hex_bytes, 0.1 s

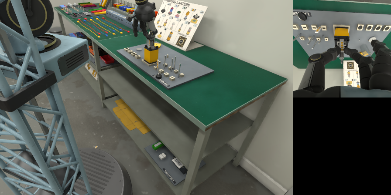R 21 322 979, 22 96 18, -56 -3 83, 5, tips 0 -15 174, 30 94 176, 0 13 177, -30 98 175. Camera 1288, 1 60 80, 100 -2 0

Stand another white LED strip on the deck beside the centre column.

7FA8027EC800800800FFF800800800800800800800800800800800800
